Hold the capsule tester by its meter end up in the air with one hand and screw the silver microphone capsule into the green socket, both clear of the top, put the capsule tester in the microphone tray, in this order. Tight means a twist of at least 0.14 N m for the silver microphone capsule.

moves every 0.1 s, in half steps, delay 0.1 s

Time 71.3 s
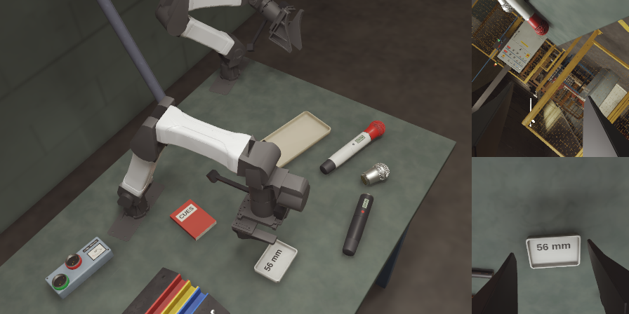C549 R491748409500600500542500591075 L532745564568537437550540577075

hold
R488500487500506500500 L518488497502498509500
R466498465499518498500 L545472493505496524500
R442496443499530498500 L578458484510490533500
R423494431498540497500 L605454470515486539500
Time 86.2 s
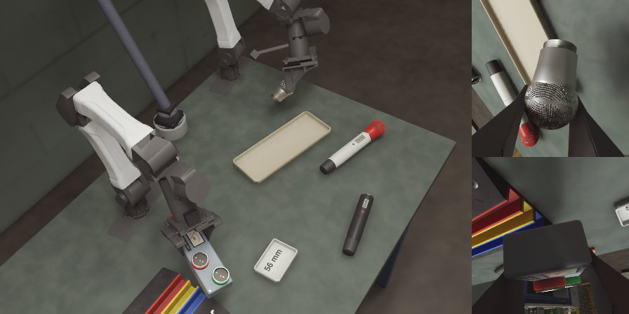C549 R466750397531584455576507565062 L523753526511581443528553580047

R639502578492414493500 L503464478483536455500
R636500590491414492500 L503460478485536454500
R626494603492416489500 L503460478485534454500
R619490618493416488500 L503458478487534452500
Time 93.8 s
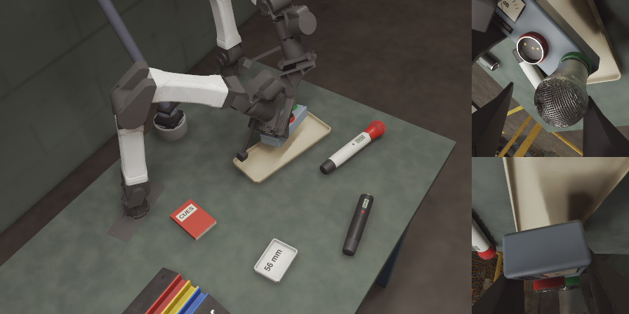C549 R513755489546575547417519552062 L524740510528589463503537593075

L502502506506392538500
L502500506507404530500
L501500504507422522500
L501502502505452514500
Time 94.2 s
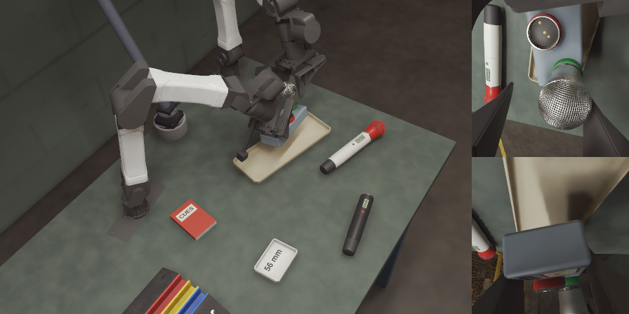C549 R513755489546575547417519552062 L524741511523596484438527574075

L500502500502478506500
L500500500
hold
hold
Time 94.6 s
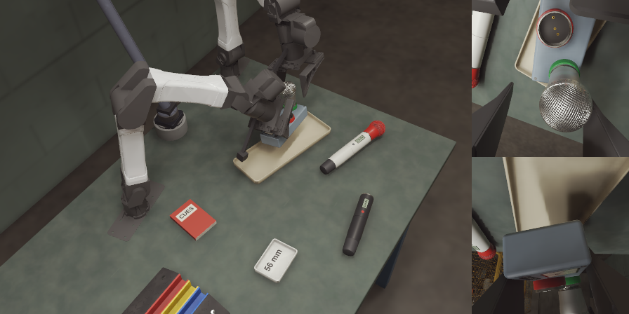C549 R513755489546575546417519552062 L524741511521597489427523565075

L495502504500500503500
L490502510500500507500
L487504512500500510500
L487504512502502509500
L492502509500502507500
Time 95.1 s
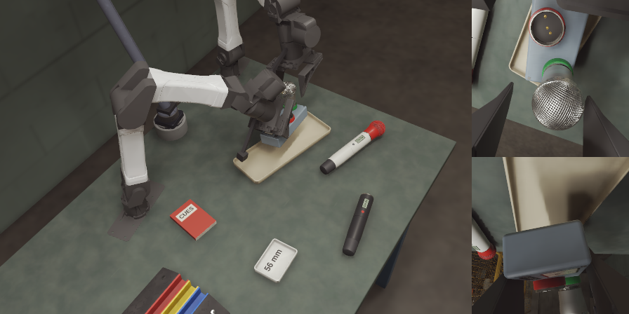C549 R513755489546575546417519552062 L523741512516598489426520565075

hold
hold
L498500501500500500469
hold
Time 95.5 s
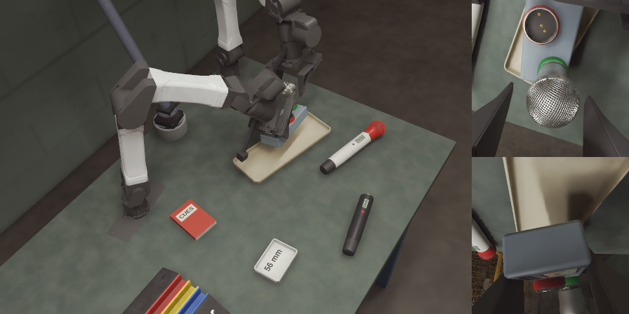C549 R513755489546575546417519552062 L522741513514598489426518565075

hold
hold
L500500500502506499500
L500498500505532496500
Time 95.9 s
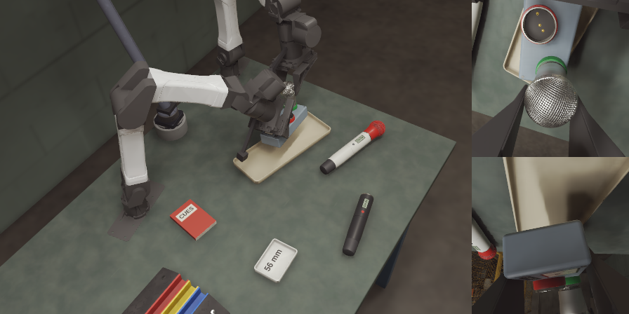C549 R514755489546575546417519552062 L522742513514598489426518565047

L502498499510562493495
L500498500513592490500
L500500500514610489500
L500500500516620488500
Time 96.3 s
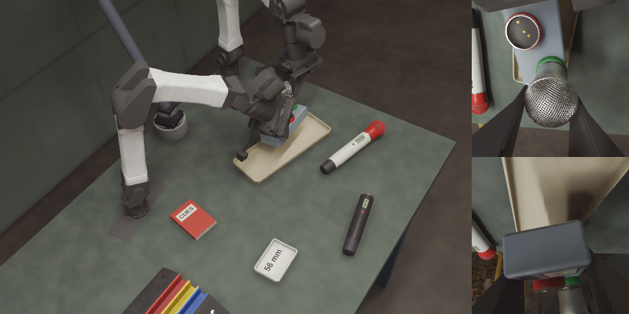C549 R513755489546575547417518553062 L522741513515598489461516591047

L498500501519622488500
L496500501520622487500
L494502502520620487500
L495502504518608491500
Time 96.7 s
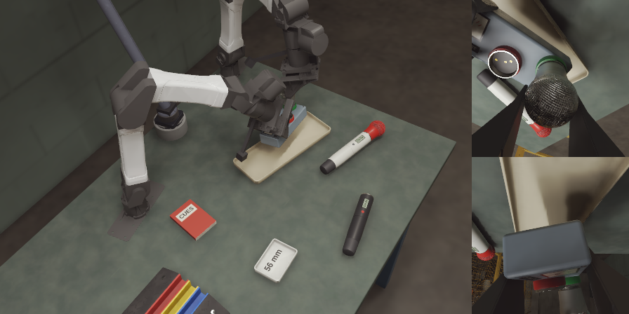C549 R513755489546576547417518552062 L522741513516598488538505592047

L495500504515586494517
L495500506507526500500
L496500505496464505500
L497500502490416510500
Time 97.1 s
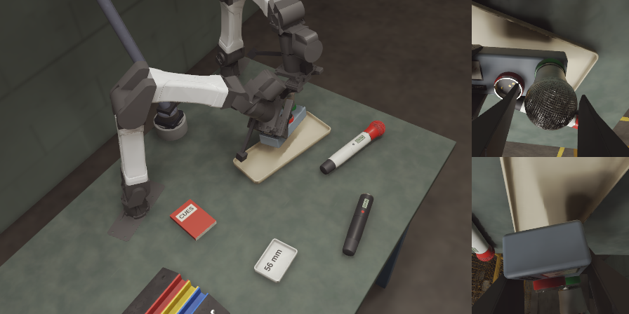C549 R513756489545576547416518552062 L522741513515598488570498571064

L497500502487392512500
L498500501482382513500
L498500501482380513500
L500500500482378513500
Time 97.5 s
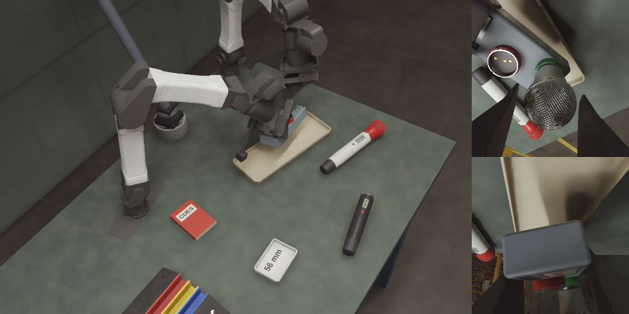C549 R513756489545576547417518552062 L521741513514598489500511599064

L502500499482380513500
L502500499484390512500
L500500500486412508479
L500500500495474504500
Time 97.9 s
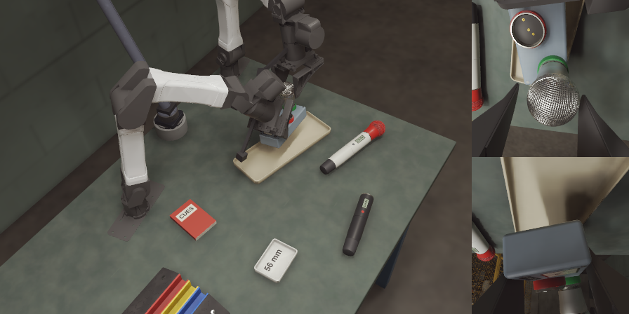C549 R513756489545576547417518552062 L522741513514598490440517578064

L501500502505536496500
L500498497510584490500
L499498498514608489500
L500498500516618488495
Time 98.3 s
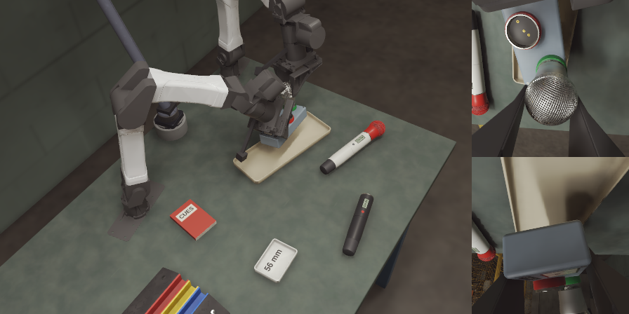C549 R513756489546576547417518552062 L522741513515598489470515594047

L498500501519622488500
L497500502519622488500
L495502504520618490500
L494502505520610490500
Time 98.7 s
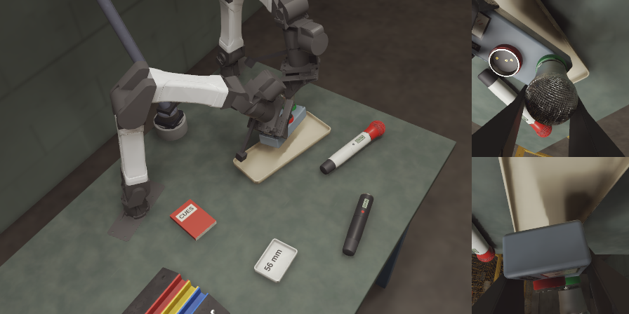C549 R513756489545576547417517552062 L522741512515598488538506592047

L492502506518592491500
L493502508514558495500
hold
hold
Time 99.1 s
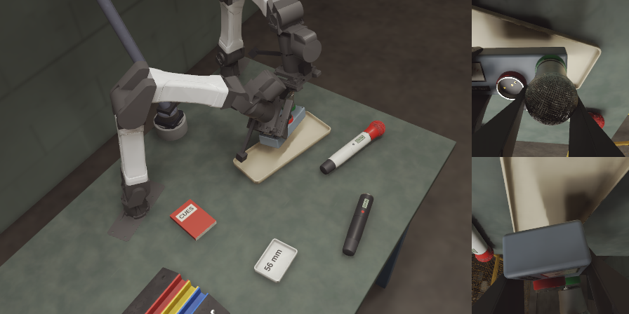C549 R512756489545576547416518551062 L522741512515598487579496562047

L496504511502470506517
L496504511497436510500
L494504509490406513500
L498502507487390512500
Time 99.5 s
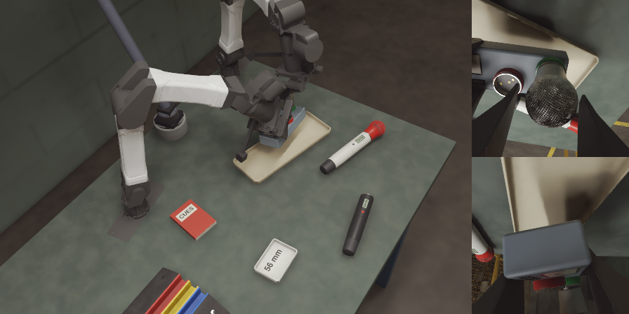C549 R513756489545576546416518551062 L522741512515598488561500579064

L500500503485382514500
L500500500482378513500
L500500500482378513500
L501500502482380513500
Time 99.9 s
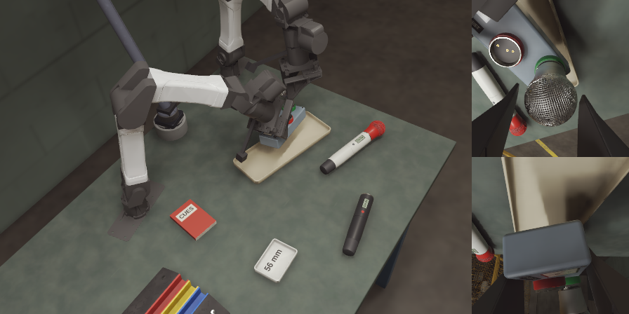C549 R513756489545576546416518551062 L521742513514598490490512599064

L501500502484392512500
L500500500486414508480
L500500500496474501500
L502500499505536496500
